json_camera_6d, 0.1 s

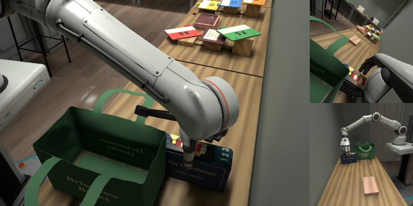R 101 117 643, 0 76 65, 33 -61 72, 77, tips 21 17 176, 33 115 178, 9 115 177, -14 57 93, -31 55 84. Base. Camera 631, 0 -76 -65
{"arm": {"position": [0.101, 0.117, 0.643], "rotation": [-0.942, -0.217, 0.255, 0.335, -0.611, 0.717], "gripper": 0.077, "thumb": [0.021, 0.017, 0.176], "index": [0.033, 0.115, 0.178], "middle": [0.009, 0.115, 0.177], "ring": [-0.014, 0.057, 0.093], "little": [-0.031, 0.055, 0.084]}, "base": [0.000, 0.000, 0.000]}

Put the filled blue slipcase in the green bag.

{"arm": {"position": [0.101, 0.129, 0.653], "rotation": [-0.942, -0.215, 0.256, 0.335, -0.612, 0.717], "gripper": 0.068, "thumb": [0.022, 0.022, 0.176], "index": [0.033, 0.114, 0.178], "middle": [0.009, 0.112, 0.177], "ring": [-0.015, 0.057, 0.093], "little": [-0.030, 0.055, 0.084]}, "base": [0.000, 0.000, 0.000]}
